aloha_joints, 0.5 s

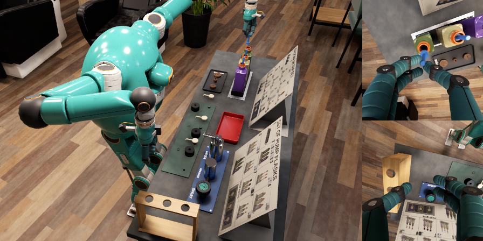R joints 99 121 -78 126 -67 94 102, 269 -434 1092, 0 0 -100, -26 97 0, 36, tips 0 -27 145, 12 26 147, -12 26 147. L joints 83 94 -68 78 -80 93 -108, 449 545 1073, 6 3 -100, -38 -93 -5, 0, tips 0 9 146, 12 -9 148, -12 -6 146. Torso joints 483. Base. Camera 572 -1028 1866, -22 69 -69, 95 31 0
[1.454, 1.644, -1.186, 1.360, -1.390, 1.624, -1.886, 0.00, 0.000, 0.009, 0.146, 0.012, -0.009, 0.148, -0.012, -0.006, 0.146, 1.728, 2.110, -1.362, 2.191, -1.172, 1.636, 1.774, 0.29, 0.000, -0.027, 0.145, 0.012, 0.026, 0.147, -0.012, 0.026, 0.147, 0.483, 0.000, 0.000, 0.000]

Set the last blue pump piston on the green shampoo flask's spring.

[1.427, 1.650, -1.189, 1.388, -1.400, 1.567, -1.870, 0.00, 0.000, 0.005, 0.144, 0.012, -0.003, 0.145, -0.012, -0.006, 0.146, 1.728, 2.110, -1.362, 2.191, -1.172, 1.636, 1.774, 0.28, 0.000, -0.027, 0.145, 0.012, 0.026, 0.146, -0.012, 0.026, 0.147, 0.483, 0.000, 0.000, 0.000]
